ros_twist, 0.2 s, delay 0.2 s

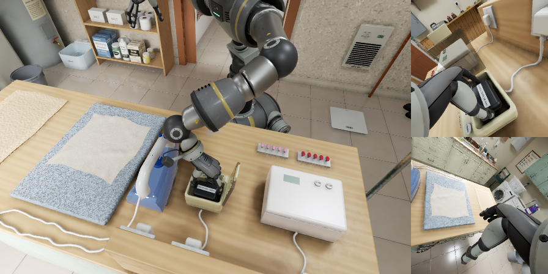R 509 58 345, 0 0 -100, 100 0 0, 81, tips 13 -10 103, 18 89 104, 3 90 105, -11 90 102, -24 88 86. L 560 562 65, 15 14 -98, 69 -73 0, 45, tips 12 0 105, 13 -77 106, 5 -38 52, -9 -36 47, -18 -35 43. Camera 725 859 670, -32 -58 -75, -88 48 0

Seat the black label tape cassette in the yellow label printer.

right_twist: {linear: {x: 0.000, y: 0.000, z: 0.000}, angular: {x: 0.00, y: 0.00, z: 0.00}}
right_gripper: {position: 0.081}
right_thumb: {thumb_x: 0.000, thumb_y: 0.000, thumb_z: 0.000}
right_index: {index_x: 0.000, index_y: 0.000, index_z: 0.000}
right_middle: {middle_x: 0.000, middle_y: 0.000, middle_z: 0.000}
right_ring: {ring_x: 0.000, ring_y: 0.000, ring_z: 0.000}
right_little: {little_x: 0.000, little_y: 0.000, little_z: 0.000}
left_twist: {linear: {x: 0.001, y: -0.001, z: 0.003}, angular: {x: 0.00, y: 0.00, z: 0.00}}
left_gripper: {position: 0.031}
left_thumb: {thumb_x: -0.002, thumb_y: 0.079, thumb_z: 0.000}
left_index: {index_x: 0.000, index_y: -0.079, index_z: 0.002}
left_middle: {middle_x: 0.000, middle_y: 0.000, middle_z: 0.000}
left_ring: {ring_x: 0.000, ring_y: 0.000, ring_z: 0.000}
left_little: {little_x: 0.000, little_y: 0.000, little_z: 0.000}
